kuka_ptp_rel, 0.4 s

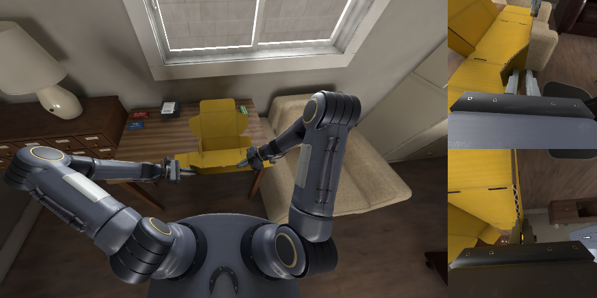R joints -6 50 -20 107 57 52 27, 423 -80 823, -7 73 -67, -99 -12 -2, 3. L joints 52 54 23 113 37 37 31, 396 162 798, 19 -86 -47, -98 -22 0, 14. Torso joints 500. Base. Head 0 54. Camera 45 1 1504, 58 0 -81, 0 -100 0

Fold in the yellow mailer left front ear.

R: PTP_REL {A1 -0.02, A2 -0.07, A3 0.00, A4 0.10, A5 0.03, A6 -0.04, A7 -0.06}
R: GRIP(0.1)
L: PTP_REL {A1 -8.28, A2 6.82, A3 -0.11, A4 -10.44, A5 -2.03, A6 6.53, A7 4.90}
L: GRIP(14.4)
